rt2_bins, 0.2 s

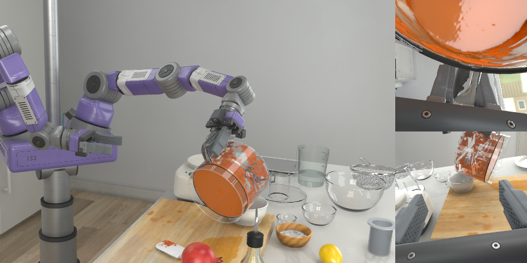R 425 70 255, 60 79 -5, 80 -61 0, 94. L 694 260 291, 42 -64 -65, 91 31 28, 19. Camera 1905 -461 696, -85 47 -24, 48 88 4

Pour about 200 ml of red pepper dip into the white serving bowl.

0 128 128 128 128 128 128 0 128 131 130 123 126 130 255
